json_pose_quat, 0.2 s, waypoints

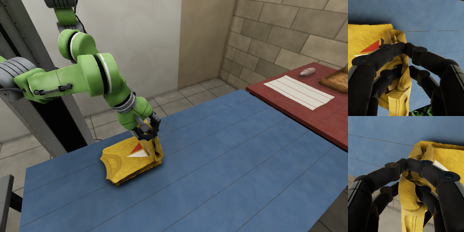R 665 -11 228, 17 37 -91, -39 -83 -40, 0, tips 18 -3 147, 18 6 147, -18 8 147, -18 -10 148. L 508 64 227, 25 33 -91, 39 83 40, 0, tips 18 3 146, 18 -6 148, -18 -9 148, -18 8 148. Base. Camera 893 -287 612, -34 66 -67, 88 48 2
{"right": {"position": [0.665, -0.011, 0.228], "rotation": [0.202, -0.955, 0.214, -0.043], "gripper": 0.000, "thumb": [0.018, -0.003, 0.147], "index": [0.018, 0.006, 0.147], "middle": [-0.018, 0.008, 0.147], "ring": [-0.018, -0.010, 0.148]}, "left": {"position": [0.508, 0.064, 0.227], "rotation": [0.086, 0.221, 0.952, 0.192], "gripper": 0.000, "thumb": [0.018, 0.003, 0.146], "index": [0.018, -0.006, 0.148], "middle": [-0.018, -0.009, 0.148], "ring": [-0.018, 0.008, 0.148]}, "base": [0.000, 0.000, 0.000]}

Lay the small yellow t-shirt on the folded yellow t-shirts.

{"right": {"position": [0.663, 0.000, 0.221], "rotation": [0.202, -0.955, 0.213, -0.043], "thumb": [0.018, 0.026, 0.127], "index": [0.018, -0.037, 0.114], "middle": [-0.018, -0.034, 0.116], "ring": [-0.018, 0.034, 0.115]}, "left": {"position": [0.506, 0.075, 0.221], "rotation": [0.088, 0.221, 0.952, 0.195], "thumb": [0.018, -0.026, 0.126], "index": [0.018, 0.037, 0.115], "middle": [-0.018, 0.035, 0.115], "ring": [-0.018, -0.037, 0.114]}}
